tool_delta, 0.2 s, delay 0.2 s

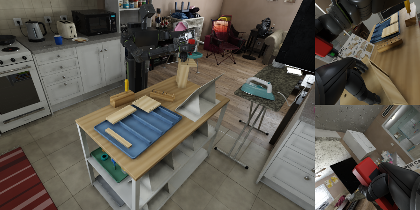R 343 440 1572, 71 1 71, 69 -22 -69, 3, tips 21 27 101, 15 49 98, 4 38 94, -11 41 97, -24 52 92. L 270 600 1640, 1 100 -1, -11 1 99, 69, tips 12 2 104, 17 -80 105, 3 -81 104, -11 -81 102, -24 -82 89. Base. Camera 1646, 4 57 82, 100 -7 0

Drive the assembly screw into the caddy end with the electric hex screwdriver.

R488504498497500501497t496527489i502485493m503492494r502492496l502496499 L499500512499500500497t501497501i501501501m500501501r500499500l500500500 B500500500
